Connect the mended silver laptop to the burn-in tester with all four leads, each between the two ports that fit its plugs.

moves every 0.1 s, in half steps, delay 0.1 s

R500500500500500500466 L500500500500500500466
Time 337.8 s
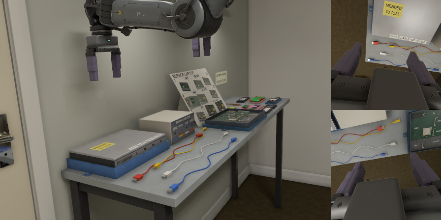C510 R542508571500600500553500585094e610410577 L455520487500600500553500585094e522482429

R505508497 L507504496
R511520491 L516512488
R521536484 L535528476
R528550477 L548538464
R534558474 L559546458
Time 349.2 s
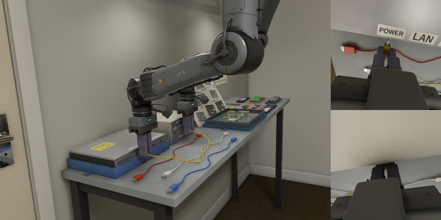C510 R524585550500600500553500585011e596494567 L483584484500600500553500585011e544504423

R491498508e487492505 L490500506
R484498509 L484500509
R484498509 L483498510
R484498509501500502500 L484498509501500502500
R478494514502500503500 L479494512503500505500
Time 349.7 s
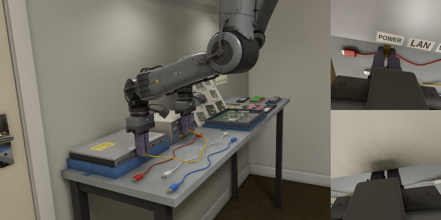C510 R521585552500600500553500585011e592492568 L480584486501600500553500585011e541504426

R477490515503500505500 L476492514
R477490515 L474490515503500505500
R478488514 L476490514
hold
hold
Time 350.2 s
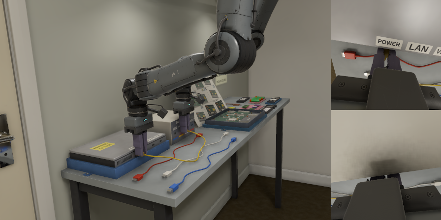C510 R520585552500600500553500585011e591492568 L479584486500600500553500585011e540504427

hold
R489494509502500503500 L488494507502500503500
R497498502501500502500 L497498502501500502500
R500500500 L500500500
R502500499500500500500 L502500499
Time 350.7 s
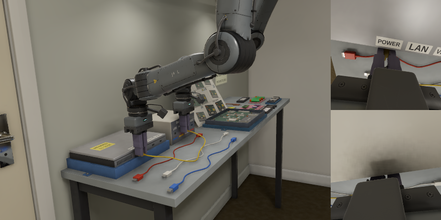C510 R520585552500600500553500585011e592492568 L479584486500600500553500585011e541504426

L502500499500500500500
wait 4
R503500498
R505500497
hold
L502500499
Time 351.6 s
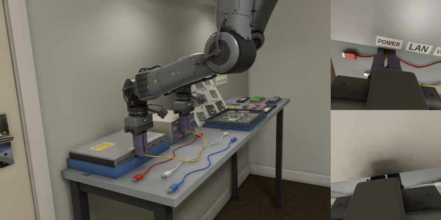C510 R520585552499600500553500585011e593492568 L479584486500600500553500585011e541504426

hold
R503500498502500499511 L502500499500500500511
R502500499 L498500501
R498498501499500498500 L497500502
L495498503
hold
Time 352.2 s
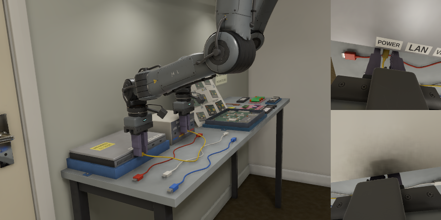C510 R520585552500600500553500585022e592492568 L478584487500600500553500585022e540504426

hold
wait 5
R498500501
hold
R498500501
hold
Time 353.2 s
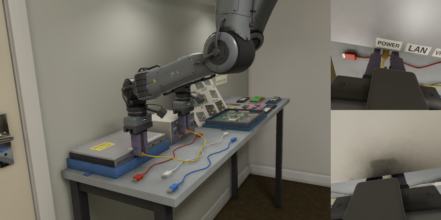C510 R520585553500600500553500585022e591492568 L478584487500600500553500585022e540504426

hold
R505494497 L507494496
R512486493 L512486493500498500500
R516482491500504500500 L515484489500496500500
R516482491500508500530 L515484489500492500516
R516482496500520500500 L515484485500476500500
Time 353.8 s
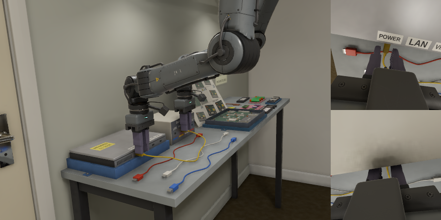C510 R522581551500600500555500584022e595493568 L481581485500600500551500586022e544504424

R519484496500536500500 L512484484500460500500
R521486500500544500500 L509488479499454498500
R519488505500548500500 L503490477500450500500
R518492513500548500500e525510491 L498494476500448500500
R520496516500548500500e523508492 L497496474500450500500
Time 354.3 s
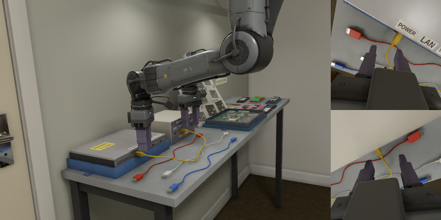C510 R527577551500600500582500558052e603496564 L483577480500600500513500599038e551504422

R518496520500548500500 L495498475500450500500
R517498518500548500500 L493500474500448500500
R515500519500548500500 L493500474500448500500
R515502519500546500500e522510474 L493500474500450500500
R515502519500546500500e524516457 L494502476498450501500
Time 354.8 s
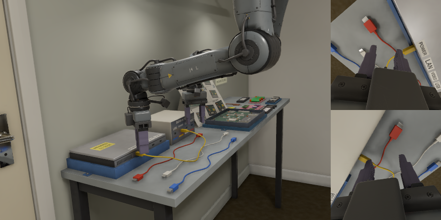C510 R532577557500600500599500514052e609499559 L481577472500600500464500593038e555504423

R515502519500548500500e525516447 L491502475498450501500
R517504518502548499500e523512460 L491504475500450500500
R517506518502548499500e523508467 L494506476500448500500
R513510520500546500500e522506469 L495510478500450500500
R513514516500542500500e519504473 L493514479500456500500
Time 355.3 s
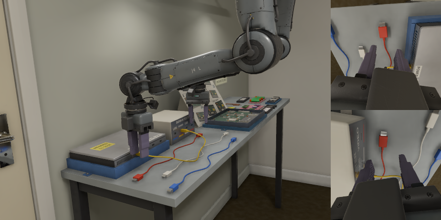C510 R537578562500600500595500468052e615502547 L479578466500600500424500564038e557503426

R509518511500528500500e516502487 L495518487500470500500
R504518507501512502500e511500499 L498518492498486501500e498500501
R502510503503504501500 L500510496e499500494
L501504497500500500500e501500497
hold
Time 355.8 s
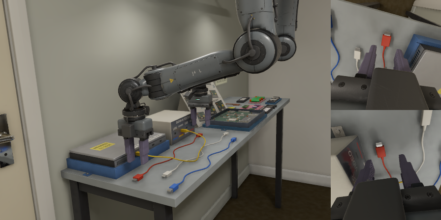C510 R538582564500600500587500452052e618502546 L478582463500600500413500549038e557503427

hold
R498510501500500500494 L501510502500500500492
R497522502 L501522502
R497528502 L499528503
R498530501 L500530500
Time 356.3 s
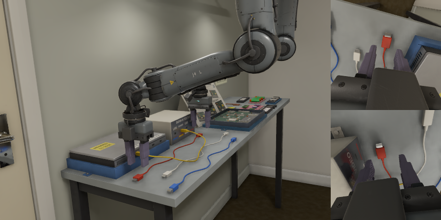C510 R538585564500600500587500452052e617502548 L479585463500600500413500549031e557503429

R500530500 L502530499
R500530500 L500530500
R499528498 L498526501
R499524498 L500522500
R500514500 L502514499
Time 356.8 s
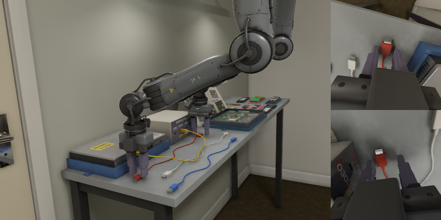C510 R538594564500600500588500452046e615501551 L479594463500600500413500549030e555503432

hold
hold
R500500500500500500460 L500500500500498500470
R501500502500500500460
R501500502500500500460
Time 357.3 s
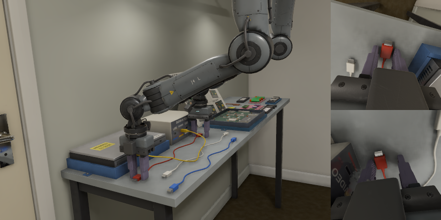C510 R538594564500600500587500452035e615501551 L479594463500600500412500548025e555503432

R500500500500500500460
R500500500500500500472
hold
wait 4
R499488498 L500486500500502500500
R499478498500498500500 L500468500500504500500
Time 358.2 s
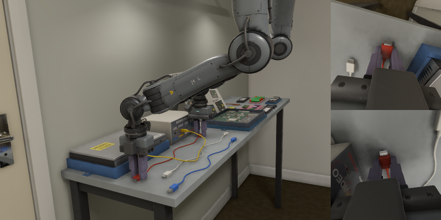C510 R538594564500600500588500452020e616501551 L479594463500600500412500548020e555503432

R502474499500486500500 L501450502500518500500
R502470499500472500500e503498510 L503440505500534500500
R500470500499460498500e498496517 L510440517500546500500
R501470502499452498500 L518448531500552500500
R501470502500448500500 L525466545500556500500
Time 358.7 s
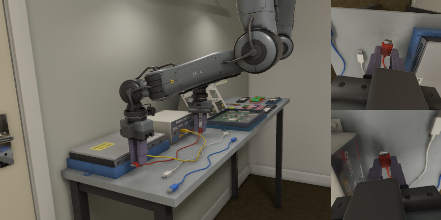C510 R538585564500600500598500479020e616501553 L481578467499600500434500575003e557503423

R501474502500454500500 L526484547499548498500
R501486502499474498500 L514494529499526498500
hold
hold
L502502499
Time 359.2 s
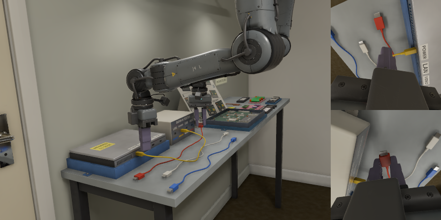C510 R538582564500600500600500501020e616500555 L484576473500600499452501588000e555503421

hold
R502504499500502500500 L497500495500494500538
R506514494500506500500 L491502484500486500500
R511520491500510500500 L487504477500474500500
R513524490501514502500 L486504476500462500500
